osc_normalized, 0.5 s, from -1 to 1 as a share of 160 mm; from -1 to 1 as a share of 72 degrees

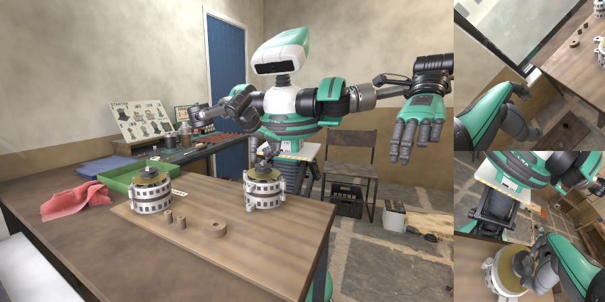R 402 70 149, 0 0 -100, -91 41 0, 10, tips 17 28 106, 18 64 107, 7 44 73, -10 40 65, -21 39 58. L 400 419 220, 1 0 -100, -98 22 -1, 68, tips 15 -5 124, 24 -88 125, 6 -88 125, -10 -40 66, -21 -39 59. Base. Camera 1018 360 371, -79 -56 -25, -57 82 -5

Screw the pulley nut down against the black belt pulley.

[0.009, -0.007, 0.002, -0.005, 0.002, -0.757, 1.00, 0.002, 0.022, -0.008, 0.001, -0.025, -0.008, 0.000, 0.001, -0.019, 0.000, 0.006, -0.012, -0.002, 0.001, -0.014, 0.000, 0.000, 0.000, 0.000, 0.000, 0.000, -0.41, 0.000, 0.000, 0.000, 0.000, 0.000, 0.000, 0.000, 0.000, 0.000, 0.000, 0.000, 0.000, 0.000, 0.000, 0.000, 0.000, 0.000, 0.000]
